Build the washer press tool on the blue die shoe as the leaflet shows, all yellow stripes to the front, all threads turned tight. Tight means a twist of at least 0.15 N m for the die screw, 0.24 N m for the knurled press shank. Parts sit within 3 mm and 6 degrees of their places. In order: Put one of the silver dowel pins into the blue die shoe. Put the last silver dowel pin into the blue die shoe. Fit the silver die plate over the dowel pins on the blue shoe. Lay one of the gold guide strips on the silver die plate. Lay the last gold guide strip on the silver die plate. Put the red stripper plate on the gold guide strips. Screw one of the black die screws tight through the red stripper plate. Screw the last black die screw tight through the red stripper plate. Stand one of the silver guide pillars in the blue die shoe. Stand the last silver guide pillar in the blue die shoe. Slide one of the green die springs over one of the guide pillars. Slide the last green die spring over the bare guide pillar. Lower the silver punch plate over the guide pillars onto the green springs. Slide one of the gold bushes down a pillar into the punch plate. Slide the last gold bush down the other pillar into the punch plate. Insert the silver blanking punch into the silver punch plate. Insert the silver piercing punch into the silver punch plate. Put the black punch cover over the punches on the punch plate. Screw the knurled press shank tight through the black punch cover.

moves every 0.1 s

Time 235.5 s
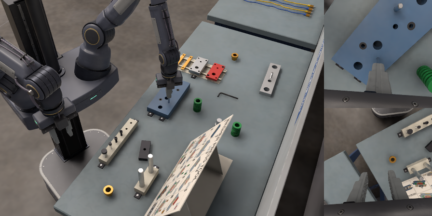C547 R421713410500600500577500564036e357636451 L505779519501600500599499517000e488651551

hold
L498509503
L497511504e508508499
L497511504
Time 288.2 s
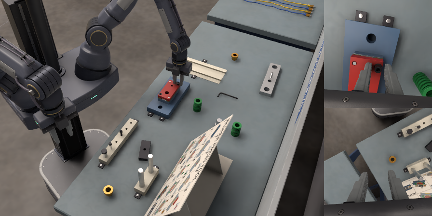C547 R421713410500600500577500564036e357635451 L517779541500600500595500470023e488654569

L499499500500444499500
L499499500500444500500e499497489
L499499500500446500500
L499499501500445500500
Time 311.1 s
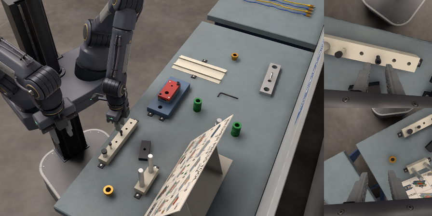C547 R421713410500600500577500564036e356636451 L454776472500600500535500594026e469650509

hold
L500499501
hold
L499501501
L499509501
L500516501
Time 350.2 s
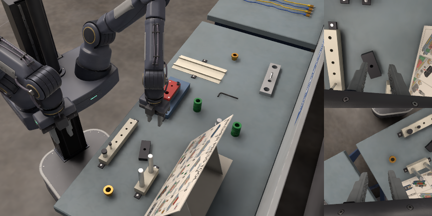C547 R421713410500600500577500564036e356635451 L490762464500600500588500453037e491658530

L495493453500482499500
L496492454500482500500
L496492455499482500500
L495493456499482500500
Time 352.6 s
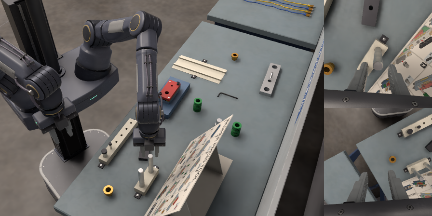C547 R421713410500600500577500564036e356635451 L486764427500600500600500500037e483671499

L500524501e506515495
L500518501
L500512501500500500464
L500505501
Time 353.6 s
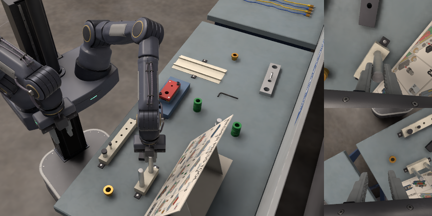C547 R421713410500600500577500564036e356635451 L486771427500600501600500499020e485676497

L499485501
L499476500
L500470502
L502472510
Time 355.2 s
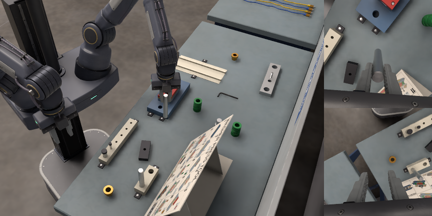C547 R421713410500600500577500564036e357635451 L502752491500600500600500508020e483647548

L512494553500498500500
L512494553500497500500
L512494554
L511494552501498500500
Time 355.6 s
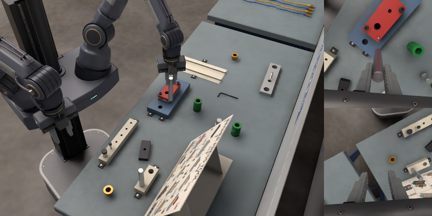C547 R421713410500600500577500564036e357635451 L508751514500600500599500511020e474641561

L512494553501498500500
L512494553500498500500
L511495552500498500500
L511497553501498500500
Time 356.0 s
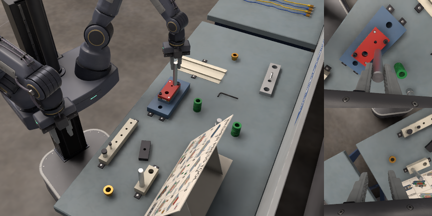C547 R421713410500600500577500564036e357635451 L513749537500600500599500515020e465638568

L511502549501498500500
L508514537
L506524527500499499500
L503522515
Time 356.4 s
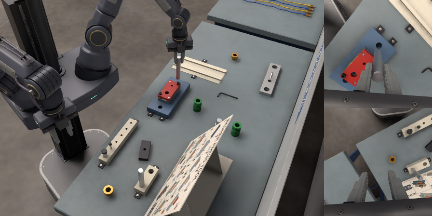C547 R421713410500600500577500564036e357635451 L517757552500600500599500517020e467639570

L501515509
L499507504
hold
hold
hold
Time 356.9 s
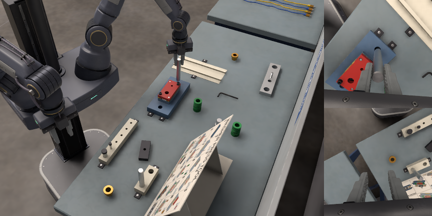C547 R421713410500600500577500564036e357635451 L517760553500600500599500517020e470641570

hold
hold
L498498499
hold
hold
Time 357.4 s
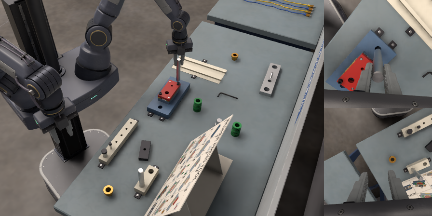C547 R421713410500600500577500564036e357635451 L517760553500600500599500517020e470641570

L499498500
hold
L499499500
L499505501
L499510501
L498510501
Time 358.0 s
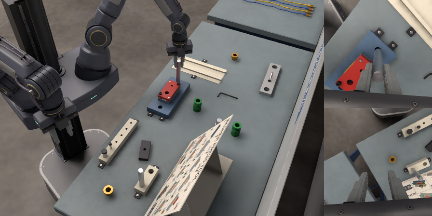C547 R421713410500600500577500564036e357635451 L517763553500600500599500517020e472642570

L498506500
L499504500
L499505500
L499509500
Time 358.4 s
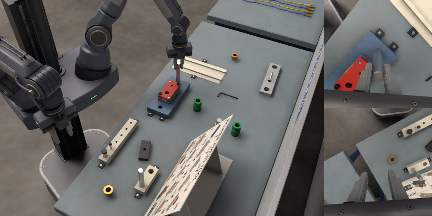C547 R421713410500600500577500564036e357635451 L517766553500600500599500517020e474643570

L499512500
L499510500
L498507500
L498503500
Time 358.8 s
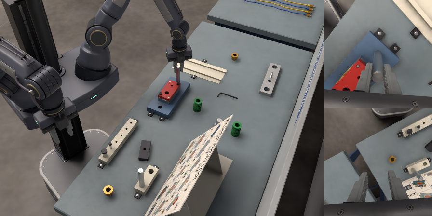C547 R421713410500600500577500564036e357635451 L517771553500600500599500517020e478646570

hold
hold
L499499500500500500511
hold
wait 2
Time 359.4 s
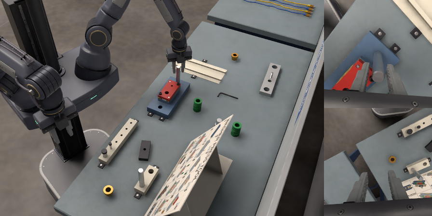C547 R421713410500600500577500564036e357635451 L517771553500600500599500517031e478646569

R502502501 L499495501
R508507501 L499488501
R519514501 L499480500
R530523502 L499472500
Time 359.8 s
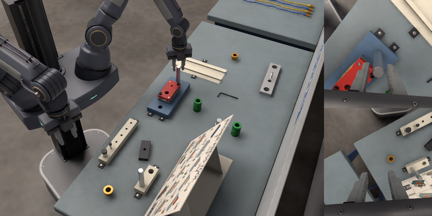C547 R425716410500600500577500564036e361636449 L517766553500600500599500517031e475644570

R537529502 L499471500
R538529502 L499479500
R539530503 L499488500
R540530503
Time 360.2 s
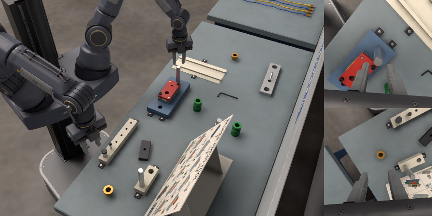C547 R443729411499600500577500564036e377643444 L517757553500600500599500517031e468640570

R539530502
R540531502
R540530502
R539529502
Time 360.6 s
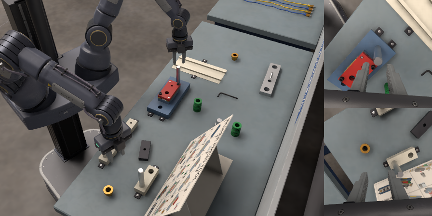C547 R461743412499600501577500564036e395653440 L517757553500600500599500517031e468640570

R536528502
R533526502
R527520502
R517513501
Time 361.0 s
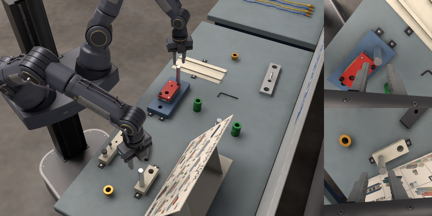C547 R476755413499600500577500564036e409666440 L517757553500600500599500517031e468640570

R508506500
R502502500
hold
hold
hold
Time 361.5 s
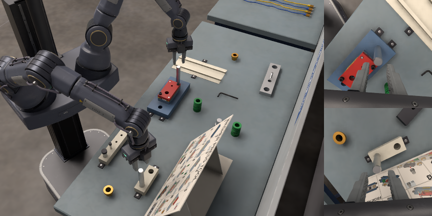C547 R478756413500600500577500564036e411668440 L517757553500600500599500517031e468640570

hold
hold
R498499499
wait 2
R498499500
hold
R498501500
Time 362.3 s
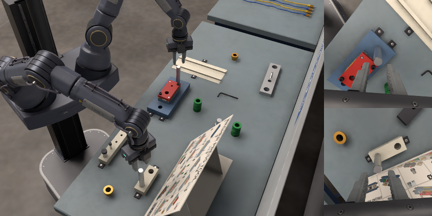C547 R478756412500600500577500564036e410668440 L517757553500600500599500517031e468640570

R498509500
R497518500
R498524500
R498525500
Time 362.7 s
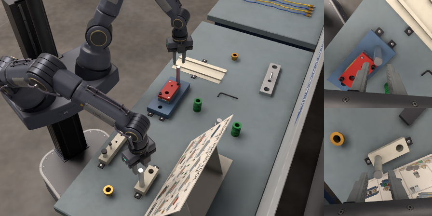C547 R478764412500600500577500564036e412671439 L517757553500600500599500517031e468640570

R498521500
R499515500500500499465
R499508500
hold
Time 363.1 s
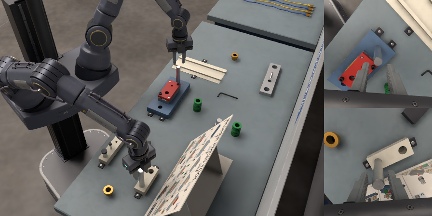C547 R478771412500600500577500564036e413674438 L517757553500600500599500517031e468640570

hold
hold
hold
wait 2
R499493500
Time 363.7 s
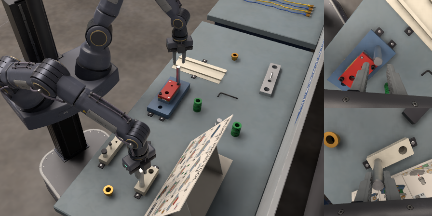C547 R478771412500600500577500564020e413674438 L517757553500600500599500517031e468640570

R499485500
R499475500
R497471501
R493474501
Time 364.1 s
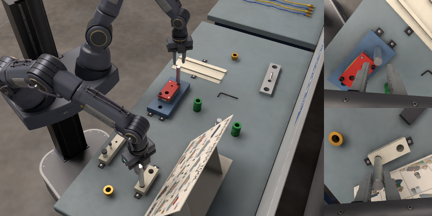C547 R478762412500600500577499564020e411670439 L517757553500600500599500517031e468640570

R486481502
R474490502
R464497503
R462500504
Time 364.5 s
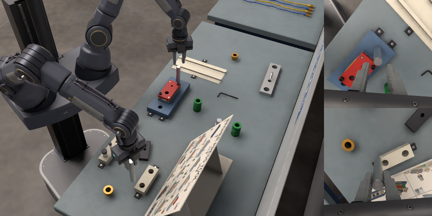C547 R470758413501600500577499564020e403661439 L517757553500600500599500517031e468640570

R466499504500500501500
R476499503
R485499502
R493499501
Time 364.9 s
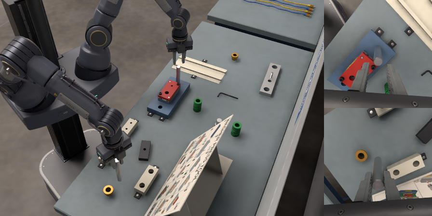C547 R457758415500600500577500564020e397655439 L517757553500600500599500517031e468640570

R497499500
hold
hold
hold
B500504501
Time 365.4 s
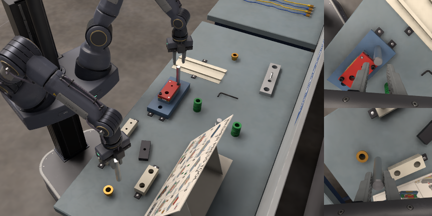C547 R456758415500600500577500564020e396655439 L517757553500600500599500517031e468640570

B501512503
B501521505
B501530507
B502537508
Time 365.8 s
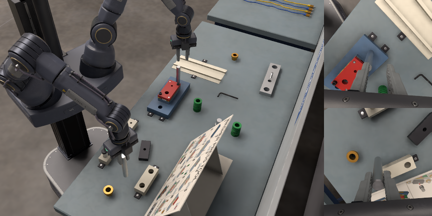C547 R464758421500600500576500565020e404655444 L523757560500600501598500518031e474640576

B502545510
B502550511
B502557513
B502561514
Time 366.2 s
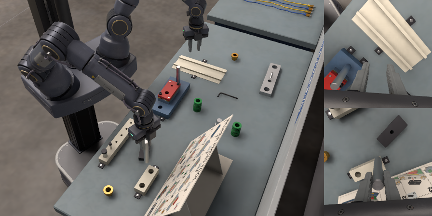C547 R485758437500600500574500568020e424655459 L539757578500600501598500521031e489640593

B502565515
B503567515
B503569516
B503569516
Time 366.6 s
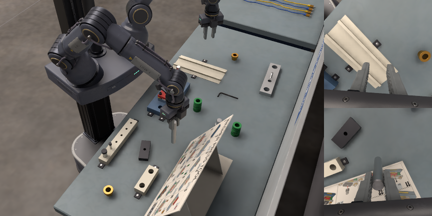C547 R513758461500600500570500571020e450655480 L560757605500600500597500526031e509640617

B502568516
B502566515
B502562514
B503560513
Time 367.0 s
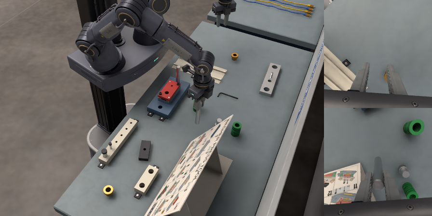C547 R538758486500600500567500574020e475655502 L579757632500600500595500531031e527639641

B502555513
B502548511
B502541509
B502534508
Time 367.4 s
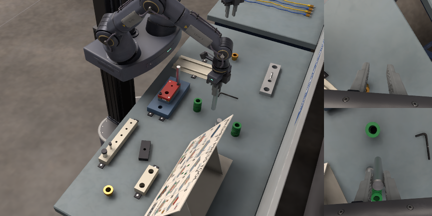C547 R557758506500600500564500577020e493655519 L592757652500600500594500534031e540639660

L498498499500500500500 B501527507
B501518504
L498499500 B500510502
hold
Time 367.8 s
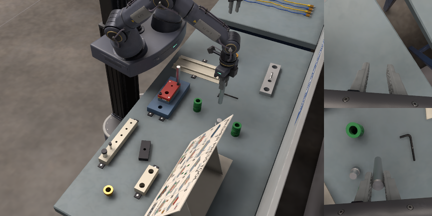C547 R564758513500600500563500577020e500655526 L597757661500600500594500535031e545639668

hold
hold
hold
hold
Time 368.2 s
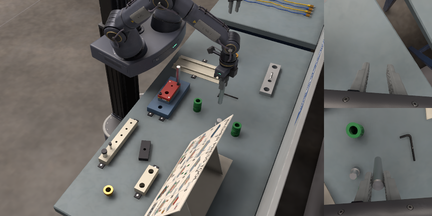C547 R564758513500600500563500577020e500655526 L597757661500600500594500535031e545640668

hold
hold
R491496497
R481493494
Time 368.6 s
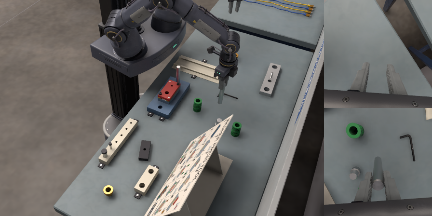C547 R563758513500600500563500577020e499655526 L597757661500600500594500535031e545640668

R468490489
R457487485
R452486485
R450489488
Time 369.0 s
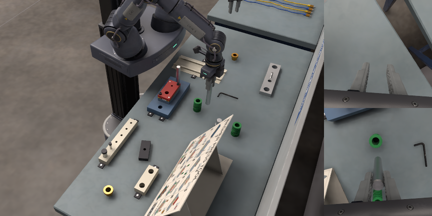C547 R546753507500600500563500577020e486647524 L597757661500600500594500535031e545640668

R448495491
R448502494
R448506498
R448507503
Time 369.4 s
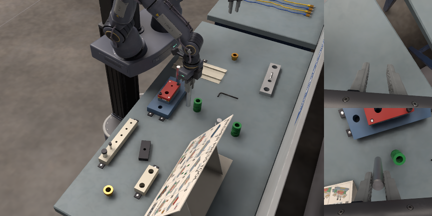C547 R524754505500600500563500577020e470641524 L597757661500600500594500535031e545640668

R448507507
R449508509
R454507510
R459505511
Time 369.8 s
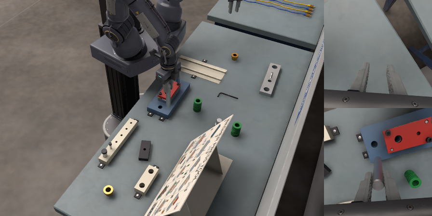C547 R502758509500600500563500577020e458637526 L597757661500600500594500535031e545640668

R471503508
R483502505
R492500502
R497499501
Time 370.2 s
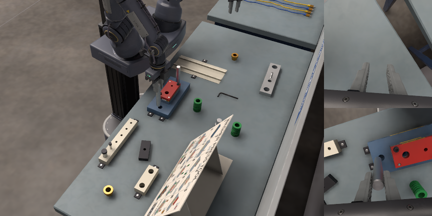C547 R493759511500600500563500577020e453636528 L597757661500600500594500535031e545640668

hold
hold
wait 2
R502505504
R505511507
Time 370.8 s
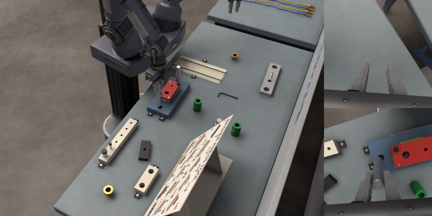C547 R493760511500600500563500577020e454636527 L597757661500600500594500535031e545640668

R504511505
R501507502
R499504500
R499505500
